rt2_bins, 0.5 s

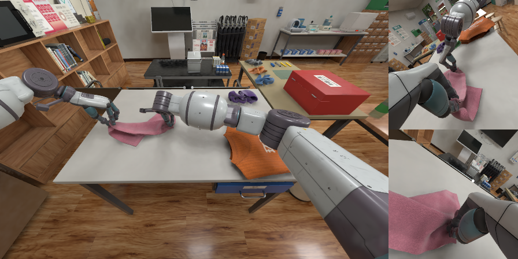R 794 147 826, 0 0 -100, 100 0 0, 0, tips 20 52 153, 31 60 154, 6 60 153. L 693 404 932, 3 -7 -100, -42 90 -8, 1, tips 20 -44 154, 29 -65 156, 6 -66 153. Base. Head 0 46. Camera 228 0 1356, 70 0 -72, 0 -100 0

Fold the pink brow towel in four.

0 128 120 167 128 119 126 255 128 128 128 128 128 128 128 128 128 136 125 150 131 130 126 255 128 128 128 128 128 128 128 128 128 128 128 128 128 128
